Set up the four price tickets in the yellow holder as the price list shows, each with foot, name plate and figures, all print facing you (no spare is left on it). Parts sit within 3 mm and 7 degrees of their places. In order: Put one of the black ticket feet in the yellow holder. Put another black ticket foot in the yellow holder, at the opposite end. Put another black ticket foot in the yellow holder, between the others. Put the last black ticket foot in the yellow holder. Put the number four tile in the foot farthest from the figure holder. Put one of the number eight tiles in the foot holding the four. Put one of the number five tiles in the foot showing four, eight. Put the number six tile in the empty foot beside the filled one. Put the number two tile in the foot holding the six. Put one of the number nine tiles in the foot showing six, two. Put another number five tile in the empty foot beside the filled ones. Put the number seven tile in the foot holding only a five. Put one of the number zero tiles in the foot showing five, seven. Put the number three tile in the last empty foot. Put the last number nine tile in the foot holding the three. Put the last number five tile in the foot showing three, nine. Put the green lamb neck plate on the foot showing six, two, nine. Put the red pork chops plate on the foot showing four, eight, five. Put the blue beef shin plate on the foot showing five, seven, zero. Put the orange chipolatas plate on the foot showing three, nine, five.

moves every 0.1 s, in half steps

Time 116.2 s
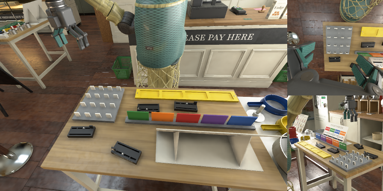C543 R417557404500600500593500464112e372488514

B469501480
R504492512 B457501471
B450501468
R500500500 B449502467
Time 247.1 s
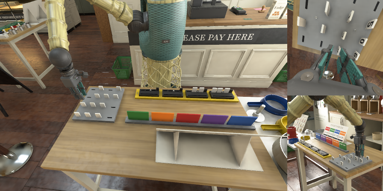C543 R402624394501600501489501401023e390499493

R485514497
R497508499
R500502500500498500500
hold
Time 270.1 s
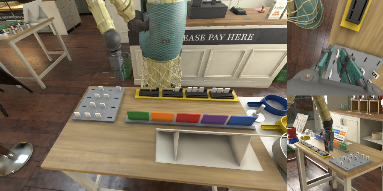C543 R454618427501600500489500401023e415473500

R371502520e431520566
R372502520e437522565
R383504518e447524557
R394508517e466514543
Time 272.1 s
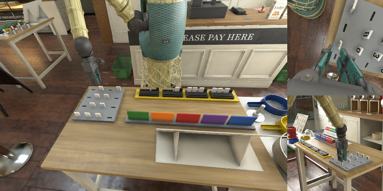C543 R417627428500600501489501401023e405478505

R510540488e499520460
R504538498
R500530500
R500518500
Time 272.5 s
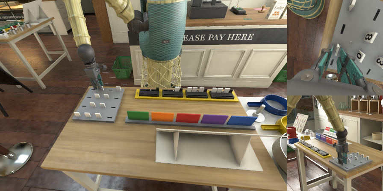C543 R418635427500600501489501401023e406481498

R503510501
R501504502
hold
hold
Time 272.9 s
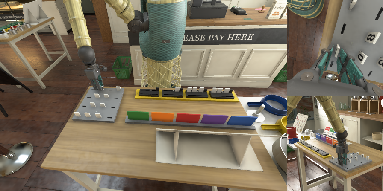C543 R418636427500600500489500401023e406482496

R502498499500500500477
hold
hold
hold
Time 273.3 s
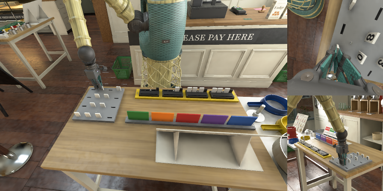C543 R418636427500600500489500401005e406482496

R501500502
hold
hold
R500490500
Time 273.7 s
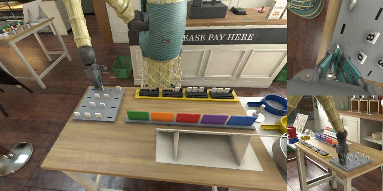C543 R418636427500600500489500401005e406481496

R500476500
R501456502e494486537
R504442500e496482545
R520440499
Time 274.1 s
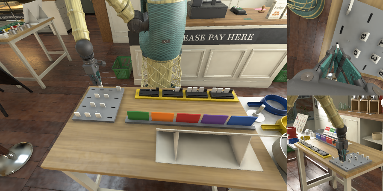C543 R419626427500600500489500401005e405479503

R540444495
R574458490498500501500e547466500
R604470488496500502500e564466480
R619482490497500504500e576466465
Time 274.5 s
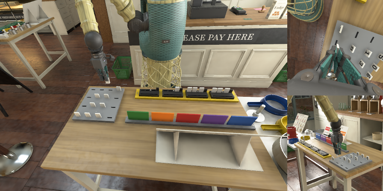C543 R436618425498600498489498401005e416471504

R624488487496500502500e581470457
R624496487496500500500e587474454
R624500487496500500500e589480455
R626502486e592484456
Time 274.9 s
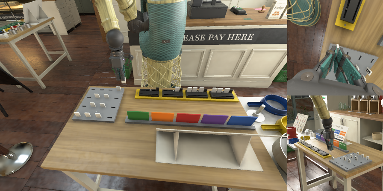C543 R462617422496600496489495401005e436465494

R626504486496500502500e597488456
R624506487
R625508489496498500500
R624510487496498500500e603498464
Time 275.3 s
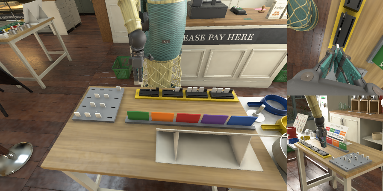C543 R489618419494600493490493401005e460462485

R624512487496500500500e600504468
R623514485496500500500e601508469
R621516486496500500500e603512473
R612518489e594516478
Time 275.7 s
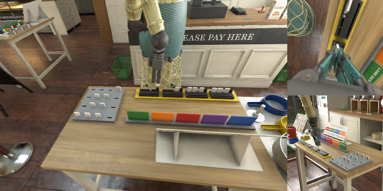C543 R515621417492599491490490401005e483464479

R598520489497500499500e584518479
R577522491497498499500e567518481
R557522493497498499500e552518484
R531522495e532516488
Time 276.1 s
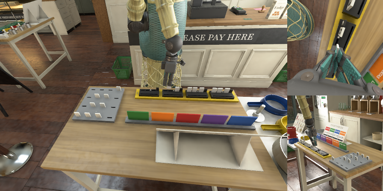C543 R530626415492599489490489401005e499467475

R512516498e515510490
R500510500e505504493
Re503502496
hold
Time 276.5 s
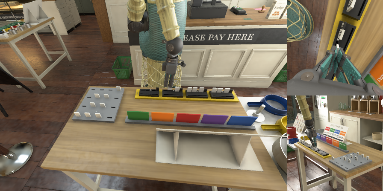C543 R531628415492599489490489401005e501469473

hold
hold
R503500501500502500500
R506502499
R506504499498502501500
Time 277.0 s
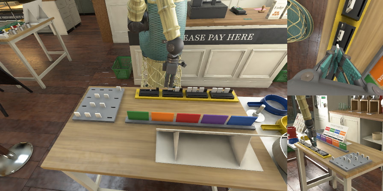C543 R531628415492599489489488401005e502469473

R503508501
R501510502
R500510500
R500510500
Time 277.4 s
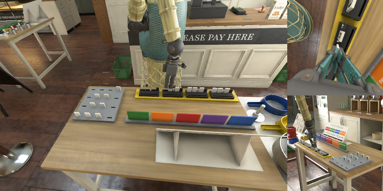C543 R532630415492599489489488401005e505470473

R500510500e499506489
R500500500e500500500
hold
hold
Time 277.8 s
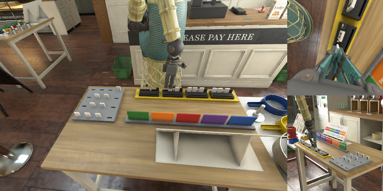C543 R532630415492599489489488401005e504470473

hold
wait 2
R507502505
R513504507502500499500
R508504503509500495500
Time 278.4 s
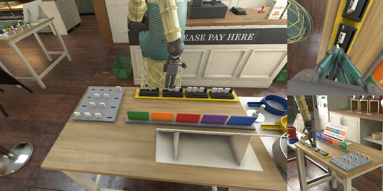C543 R533631416492599489489488401005e506470473

R501506497517498489500
R495508496517498484500
R495510494512500489500
R498508496506500495500
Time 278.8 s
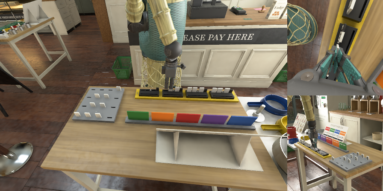C543 R532631414499600499489499401005e490474465

hold
R501498502
hold
hold
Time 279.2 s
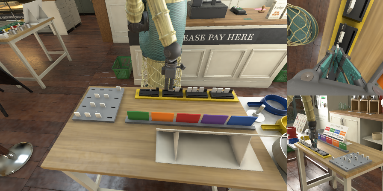C543 R532632414500600499489499401005e489474464

R500502500
R500506500
R500508500
R500508500501500502514
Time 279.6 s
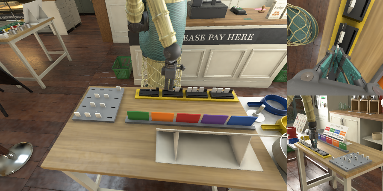C543 R532633414500600500489500401005e489475463

hold
R502502499
hold
R500500500
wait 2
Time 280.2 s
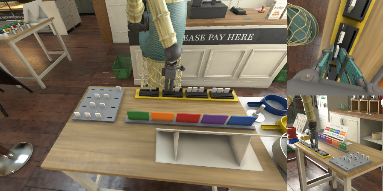C543 R532634414499600500489500401020e490475463

R500486500
R497470499500500500503
R491456500e462480522
R475452500e450478526
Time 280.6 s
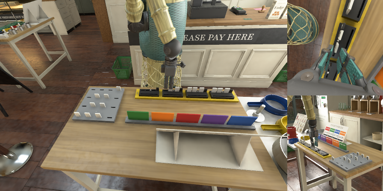C543 R530627414499600500489499401023e486473466

R440462498
R409474498502500499500
R386482499e405490525
R374486496e401494527
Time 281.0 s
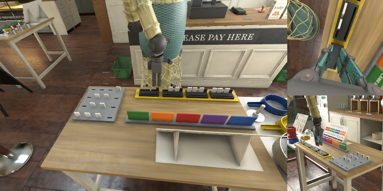C543 R510621413500600500489500401023e469469472

R372490497e404498528
R374492496e408500530
R374494496e410504531
R369496496e414506534
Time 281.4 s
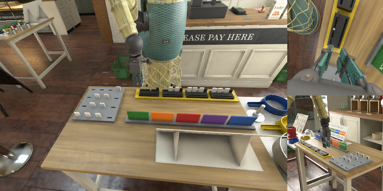C543 R482620413501600500489500401023e447469478

R370498498e417510535
R374498496e419514536
R371498495e421516535
R371500495e424518535
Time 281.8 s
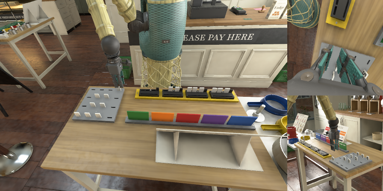C543 R454620412501600500489500401023e428473486

R371504495e426522535
R374506496e431526532
R385506495e441526529
R396508496e450524522
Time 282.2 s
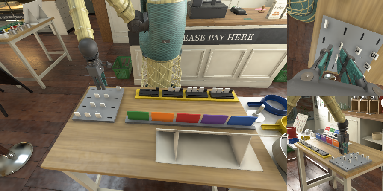C543 R428621411501600500489500401023e411479494

R417512496e462522513
R437516497
R463516499
R487514500
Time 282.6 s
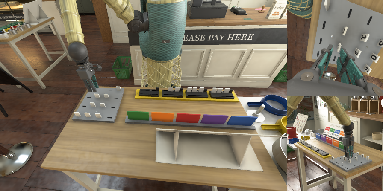C543 R416625411501600500489500401023e404483496

R499508498
R502502499500500500500
R500500500
hold
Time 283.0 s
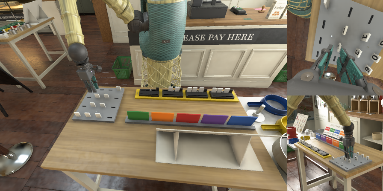C543 R416626411501600500489500401023e404484495

hold
hold
hold
R501506493
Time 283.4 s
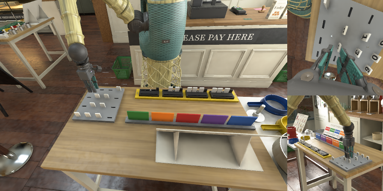C543 R416626410500600500489500401023e404484495

R501514484
R501526484
R500536491e497518472
R501536497e497518477
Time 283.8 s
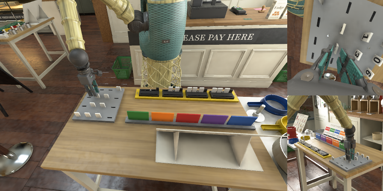C543 R416632408500600501489501401023e404487489

R502528499e498514483
R502518499
R501510502
R501504502
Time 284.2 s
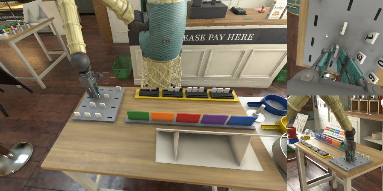C543 R416636408500600500489500401023e404489487

hold
R500498500500500500477
hold
hold
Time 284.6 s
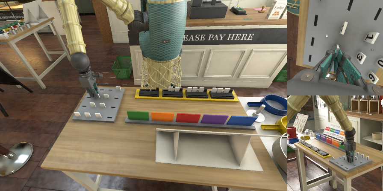C543 R416636408501600500489500401005e404489487

hold
hold
R503500501
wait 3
R500488500
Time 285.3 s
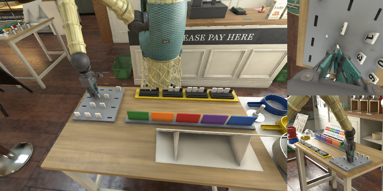C543 R416636408501600500489501401005e404489487

R500476500
R502456499e500482525
R504440500e502476535
R522436502e513470534
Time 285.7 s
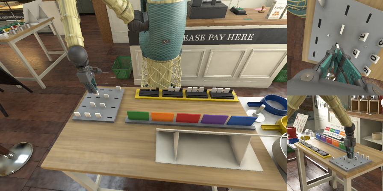C543 R417626408501600500489500401005e404485492

R543440505499500503500e526466525
R577450505e548458509
R605462506496500502500e564456493
R621474507496500502500e576456485
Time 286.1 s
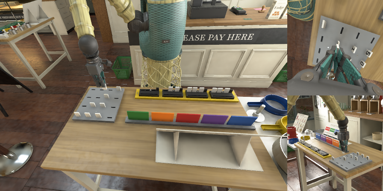C543 R435616409498600498489498401005e414476494

R625482509496500502500e578462481
R625488509496500502500e582466480
R625490509e585468478
R625494509496500500500e589472476
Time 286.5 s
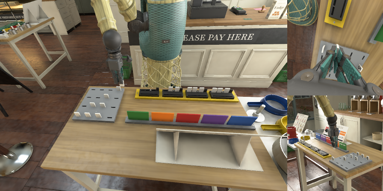C543 R461614411496600496489496401005e434468490

R626498508e592476477
R626500508496500502500e596482477
R626502508496500502500e599486477
R626504508496500500500e602488480
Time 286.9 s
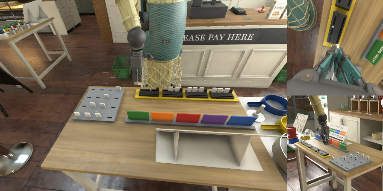C543 R488614413494600493489492401005e456463485

R626508508496498500500e603492482
R625514509496498502500e603500482
R620518509498500501500e603504482
R605524506497500499500e594508482
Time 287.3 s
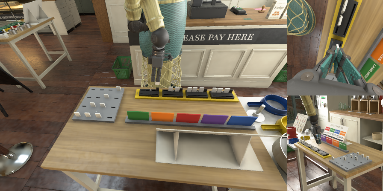C543 R514617415492599491490490401005e481462481

R583530504497500499500e580514481
R549542504497500499500e559520474
R521548500
R504538500
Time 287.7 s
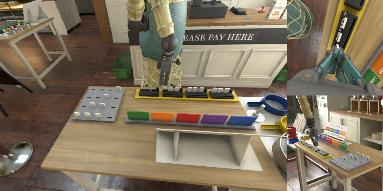C543 R524626416492599489490489401005e495466476

R500524500
R500510500
hold
hold
hold
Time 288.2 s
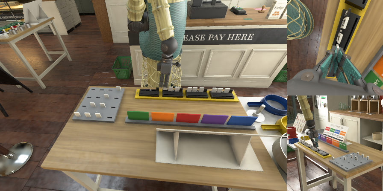C543 R524628416492599489490488401005e497468474

R503502501
R503506501
R503510501500502500500
R503510501
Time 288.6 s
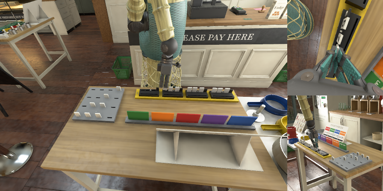C543 R524629416492599489489488401005e498468473

R503510501
R500510500
R500512500
R500500500
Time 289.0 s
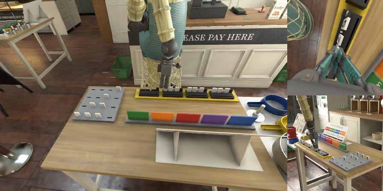C543 R524631416492599489489488401005e500469472

hold
hold
hold
hold
hold
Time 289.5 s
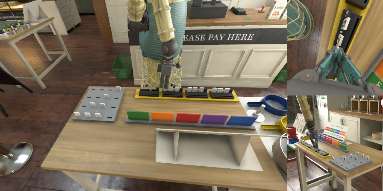C543 R524631416492599489489488401005e500469473

R507502505
R511504508501500497500
R508504503508500494500
R502506499518498486500
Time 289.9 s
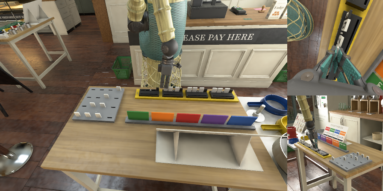C543 R525631416493599490488490401005e498469472

R497510495518498486500
R495510496512498489500
R500508500506500495500
hold
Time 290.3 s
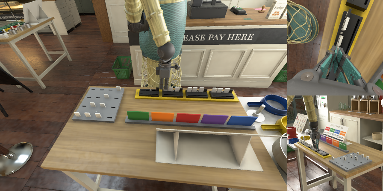C543 R524632415500600500489500401005e483473465

hold
R503502501
R500504500
R500506500
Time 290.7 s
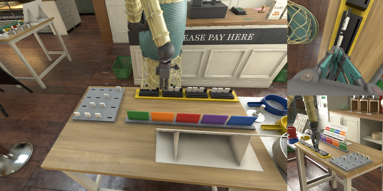C543 R524633415500600500488500401005e483474464

R499506498502500499514
hold
hold
hold
